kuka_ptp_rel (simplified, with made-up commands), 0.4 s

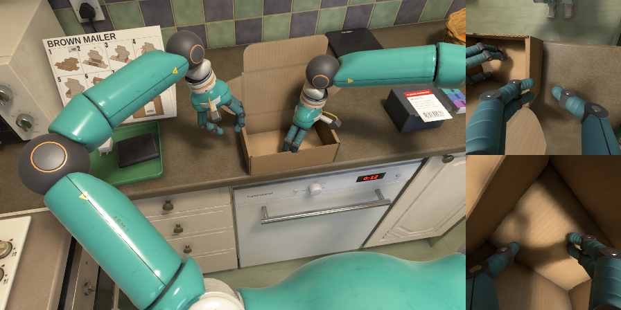R joints 143 50 -106 94 -60 68 105, 517 -39 965, 6 10 -99, -75 66 2, 74, tips 0 -46 145, 12 45 147, -12 45 147. L joints 146 73 -101 95 -50 79 140, 509 152 1061, 1 -28 -96, -4 96 -28, 26, tips 0 22 146, 12 -21 147, -12 -21 147. Torso joints 392. Base. Camera -15 184 1617, 62 -5 -79, -14 -99 -5

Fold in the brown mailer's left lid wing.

R: PTP_REL {A1 0.10, A2 0.05, A3 0.03, A4 0.05, A5 0.01, A6 0.05, A7 0.03}
R: GRIP(74.1)
L: PTP_REL {A1 -6.61, A2 10.50, A3 1.83, A4 -0.12, A5 9.64, A6 -7.64, A7 -12.52}
L: GRIP(25.9)
